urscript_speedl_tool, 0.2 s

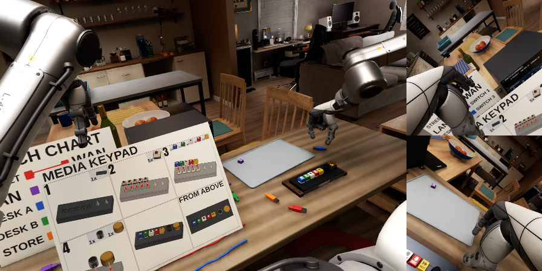R 342 402 714, 0 100 0, -42 0 91, 24, tips 14 22 134, 17 79 135, 7 47 80, -11 44 71. L -277 183 475, 0 100 0, 35 0 -94, 104, tips 9 10 133, 25 -112 135, 7 -113 135, -11 -113 131. Base. Camera 516, -5 43 90, 99 13 0

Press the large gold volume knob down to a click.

halt
